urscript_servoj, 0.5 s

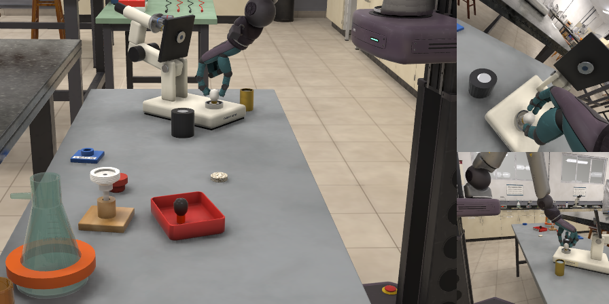R joints 51 53 18 118 15 -27 -28, 440 -245 82, 0 0 -100, 84 -55 0, 26, tips 16 25 124, 24 65 125, 7 66 126, -10 42 56, -22 42 51. Torso joints 776. Camera 786 1499 529, -20 -92 -33, -98 21 1
servoj([0.8981, 0.9191, 0.3101, 2.0661, 0.2611, -0.4798, -0.4800])
rq_move(186)
set_thumb([0.016, 0.025, 0.124])
set_index([0.024, 0.065, 0.125])
set_middle([0.007, 0.066, 0.126])
set_ring([-0.010, 0.042, 0.056])
set_little([-0.022, 0.042, 0.051])
set_torso([0.776])

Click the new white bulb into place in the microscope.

servoj([0.8908, 0.8522, 0.3076, 2.0855, 0.2778, -0.4321, -0.4818])
rq_move(178)
set_thumb([0.015, 0.025, 0.124])
set_index([0.024, 0.068, 0.125])
set_middle([0.007, 0.068, 0.126])
set_ring([-0.010, 0.042, 0.063])
set_little([-0.021, 0.040, 0.057])
